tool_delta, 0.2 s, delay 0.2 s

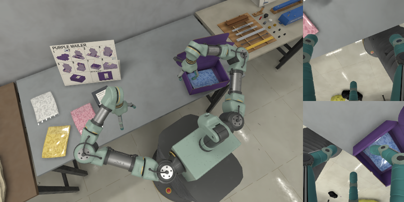R 220 963 642, 0 100 0, 83 0 56, 73, tips 0 -44 147, 38 22 147, -38 22 147. L -170 963 379, 0 100 0, 83 0 56, 142, tips 0 82 147, 71 -41 147, -71 -41 147. Base. Camera 1978, 0 90 43, 100 0 0

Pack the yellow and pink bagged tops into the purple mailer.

R500499500500500500501t500500500i501500500m500500500 L500499500t500500500i500500500m500500500 B522625524
